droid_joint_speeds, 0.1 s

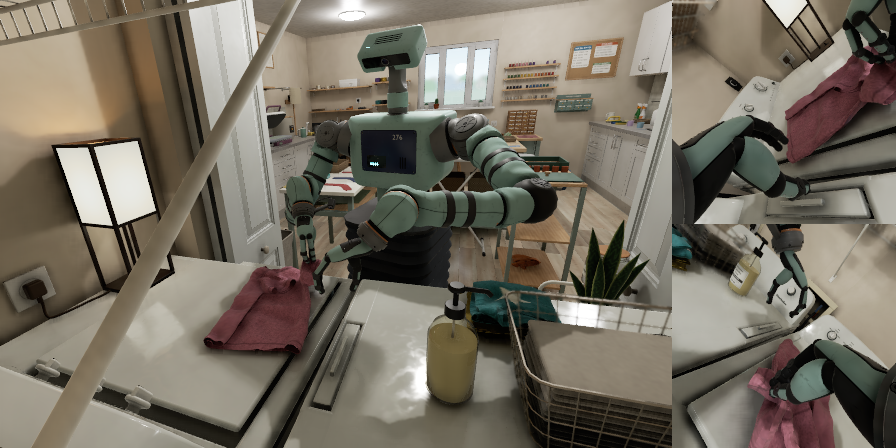R joints 26 19 -28 120 54 -96 49, 436 -41 91, 9 18 -98, 85 50 17, 0, tips 11 31 105, 18 38 104, 2 40 106. L joints 54 50 -49 95 82 -57 21, 549 119 116, 12 -12 -99, -69 70 -17, 53, tips 13 -7 104, 18 -72 105, 4 -72 105. Torso joints 344. Base. Camera 1015 464 470, -76 -55 -35, -57 82 -6

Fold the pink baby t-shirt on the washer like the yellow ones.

[-0.02, 0.14, 0.22, -0.09, 0.26, 0.19, -0.14, 1.00, 0.000, 0.000, 0.000, 0.000, 0.000, 0.000, 0.000, 0.000, 0.000, 0.00, 0.00, 0.00, 0.00, 0.00, 0.00, 0.00, 0.35, 0.000, 0.000, 0.000, 0.000, 0.000, 0.000, 0.000, 0.000, 0.000, 0.000, 0.000, 0.000, 0.00]
